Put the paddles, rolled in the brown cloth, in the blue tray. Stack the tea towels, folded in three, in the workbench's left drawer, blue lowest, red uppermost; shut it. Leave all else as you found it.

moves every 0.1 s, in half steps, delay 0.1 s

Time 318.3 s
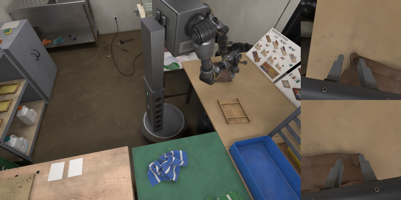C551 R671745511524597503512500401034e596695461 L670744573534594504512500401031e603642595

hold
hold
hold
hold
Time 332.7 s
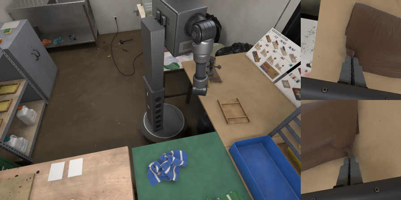C551 R618751509516599502513500401002e577700438 L614751568530595504513500401003e585651621

E558404
E548420
E529451
hold
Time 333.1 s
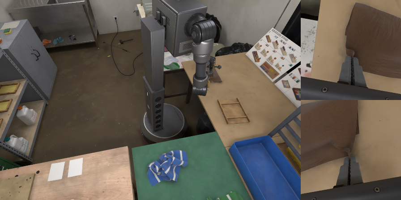C551 R618751509516599502513500401002e577700438 L614751568530595504513500401003e585651621

hold
hold
hold
hold
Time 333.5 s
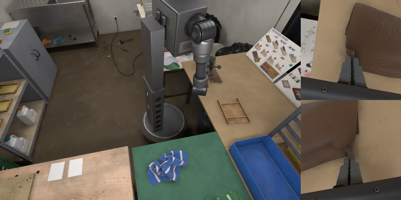C551 R618751509516599502513500401002e577700438 L614751568530595504513500401003e585651621

hold
E504502
E521514
E550534
E584557
E613577
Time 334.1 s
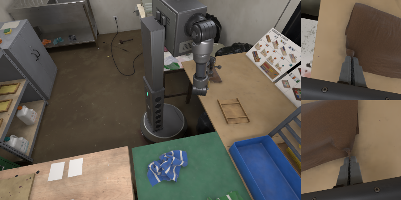C551 R618751509516599502513500401002e577700438 L614751568530595504513500401003e585651621

E633591
E642597
E639594
E621582
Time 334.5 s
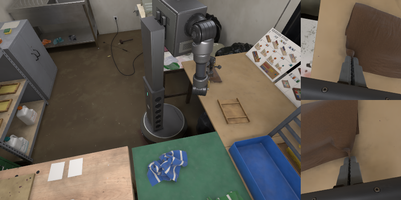C551 R618751509516599502513500401002e577700438 L614751568530595504513500401003e585651621

E593563
E557540
hold
hold
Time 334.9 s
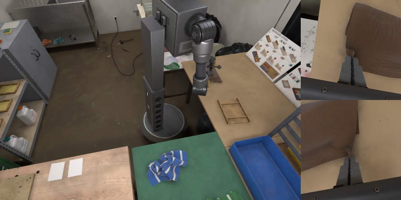C551 R618751509516599502513500401002e577700438 L614751568530595504513500401003e585651621

hold
hold
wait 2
R501500498500500500510 L499500502500500500507
R500500496500500500518 L499500502500500500516
